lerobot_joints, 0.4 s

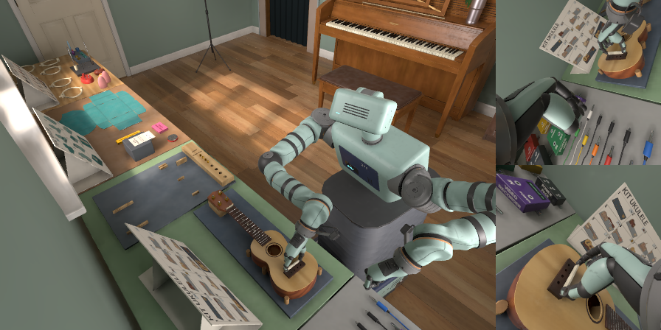R joints 106 15 -65 86 80 -112 116, 566 142 97, 6 0 -100, 99 14 6, 34, tips 13 7 105, 13 69 105, 5 38 52. L joints 61 131 -35 124 135 -51 17, 472 355 202, 0 0 -100, -94 35 0, 0, tips 18 -37 68, 15 -41 105, 5 -37 62. Torso joints 91. Base. Camera 920 565 1003, -35 -66 -66, -85 52 -7
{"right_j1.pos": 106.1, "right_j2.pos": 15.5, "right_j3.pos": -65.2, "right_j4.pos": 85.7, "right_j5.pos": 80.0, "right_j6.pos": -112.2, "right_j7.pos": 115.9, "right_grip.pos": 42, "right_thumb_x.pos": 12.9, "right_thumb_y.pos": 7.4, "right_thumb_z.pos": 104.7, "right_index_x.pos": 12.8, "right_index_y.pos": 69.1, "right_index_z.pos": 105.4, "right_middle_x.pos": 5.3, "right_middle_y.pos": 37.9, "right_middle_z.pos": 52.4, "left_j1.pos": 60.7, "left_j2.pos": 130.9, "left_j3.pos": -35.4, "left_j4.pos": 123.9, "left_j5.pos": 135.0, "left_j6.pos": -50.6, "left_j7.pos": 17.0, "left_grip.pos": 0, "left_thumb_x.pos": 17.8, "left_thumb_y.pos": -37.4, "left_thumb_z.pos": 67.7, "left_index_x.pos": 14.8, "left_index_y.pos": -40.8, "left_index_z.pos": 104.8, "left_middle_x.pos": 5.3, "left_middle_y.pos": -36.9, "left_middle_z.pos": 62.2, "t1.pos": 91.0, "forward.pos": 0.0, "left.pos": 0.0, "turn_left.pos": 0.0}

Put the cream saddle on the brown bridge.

{"right_j1.pos": 106.0, "right_j2.pos": 15.5, "right_j3.pos": -65.3, "right_j4.pos": 86.0, "right_j5.pos": 80.0, "right_j6.pos": -112.3, "right_j7.pos": 116.1, "right_grip.pos": 22, "right_thumb_x.pos": 13.3, "right_thumb_y.pos": 17.8, "right_thumb_z.pos": 103.5, "right_index_x.pos": 13.7, "right_index_y.pos": 58.0, "right_index_z.pos": 104.4, "right_middle_x.pos": 5.3, "right_middle_y.pos": 38.0, "right_middle_z.pos": 52.3, "left_j1.pos": 60.7, "left_j2.pos": 130.9, "left_j3.pos": -35.5, "left_j4.pos": 123.9, "left_j5.pos": 135.0, "left_j6.pos": -50.5, "left_j7.pos": 17.0, "left_grip.pos": 0, "left_thumb_x.pos": 18.6, "left_thumb_y.pos": -37.1, "left_thumb_z.pos": 68.0, "left_index_x.pos": 14.3, "left_index_y.pos": -40.9, "left_index_z.pos": 105.1, "left_middle_x.pos": 5.2, "left_middle_y.pos": -36.9, "left_middle_z.pos": 62.1, "t1.pos": 91.0, "forward.pos": 0.1, "left.pos": 0.0, "turn_left.pos": 0.0}
